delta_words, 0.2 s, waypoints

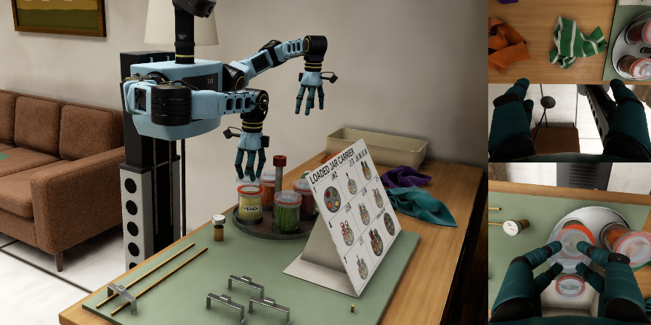R 31 441 1247, -1 100 -1, 44 1 90, 20, tips 19 -18 130, 19 18 130, -19 17 130, -19 -18 130. L 246 302 1587, 0 100 0, -52 0 -86, 112, tips 19 66 131, 19 -66 131, -19 -66 131, -19 66 131. Base. Camera 611, 1 31 95, 100 -3 0

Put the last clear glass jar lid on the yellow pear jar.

R right 5 down 11 away 12 tipaway 0 close 15t499513495i501478490m501479490r501523489 L right 0
